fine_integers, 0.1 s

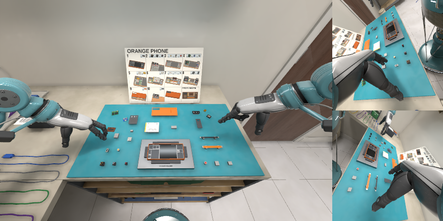R 400 -246 151, 0 0 -100, 42 91 0, 71, tips 15 -12 123, 15 104 124, 6 44 74. L 377 290 96, -13 15 -98, -38 90 19, 96, tips 15 12 123, 21 -106 124, 4 -106 125. Base. Head 0 46. Camera 167 0 467, 70 0 -72, 0 -100 0
40020,-24631,15118,6795,30639,-57,7097,1523,-1227,12300,1548,10372,12441,603,4370,7405,37686,28980,9564,6127,-29735,-2641,9600,1513,1199,12309,2121,-10565,12424,412,-10619,12530,0,0,0,-2,8001

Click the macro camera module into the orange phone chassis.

40034,-24631,15122,6795,30643,-39,7109,1500,-1198,12309,1533,10572,12417,605,4369,7393,37617,23386,8081,5216,-30343,-1516,9600,1513,1199,12309,2121,-10565,12425,412,-10618,12530,2,1,0,1,7999
